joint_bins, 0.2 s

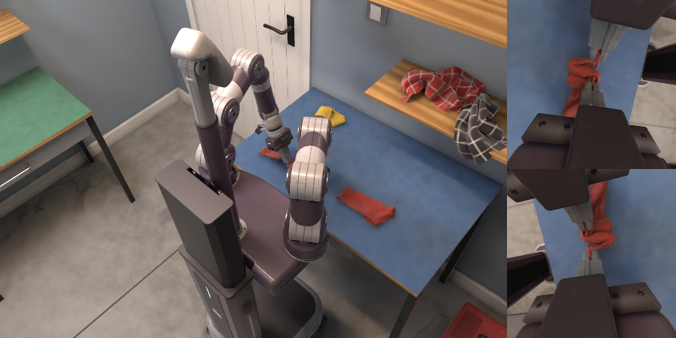R joints -33 6 71 69 42 28 -93, 361 94 825, -1 38 -93, 100 -1 -1, 4. L joints 11 23 33 111 54 27 -153, 361 166 817, 0 -37 -93, -100 1 0, 3. Torso joints 655. Base. Camera -427 -601 2066, 41 51 -76, 71 -70 -9

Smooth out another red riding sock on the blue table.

128 126 128 129 128 128 129 0 128 127 126 129 125 129 131 9 128 128 128 128
